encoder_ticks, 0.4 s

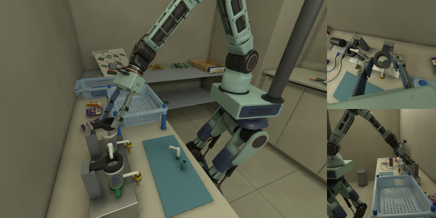R joints -23 32 -20 110 -91 -32 -111, 625 185 213, 49 45 -75, 68 -73 0, 57. Torso joints 363. Base. Camera 515 655 509, -15 -86 -49, -99 16 3
1783,2414,1821,3297,1012,1685,788,57,363,0,0,2048

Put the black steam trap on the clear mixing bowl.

1792,2439,1829,3287,1043,1685,750,48,363,0,0,2048
